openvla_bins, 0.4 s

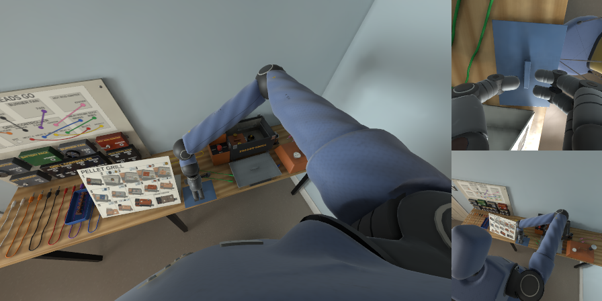R -160 234 889, 0 62 79, 30 75 -59, 23, tips 0 -23 159, 15 22 160, -15 22 160. Base. Head -14 52. Camera 853, 0 -62 -79

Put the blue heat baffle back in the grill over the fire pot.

128 140 144 128 128 128 39 128 128 128 128 128 128 128 128 128 128 128 128 128 128
